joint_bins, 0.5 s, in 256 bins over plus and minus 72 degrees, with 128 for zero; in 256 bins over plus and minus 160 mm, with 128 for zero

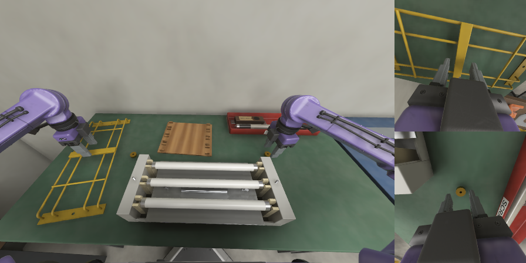R joints 106 70 83 112 -44 -116 -16, 460 -306 42, 1 0 -100, 99 12 1, 42. L joints 124 81 67 104 -41 -122 -17, 455 429 65, 0 0 -100, -99 -15 0, 50. Torso joints 626. Base. Head 0 46. Camera 131 0 489, 70 0 -72, 0 -100 0

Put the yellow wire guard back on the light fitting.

128 128 128 128 128 128 128 113 126 129 127 129 124 132 126 135 128 128 128 128 128 128
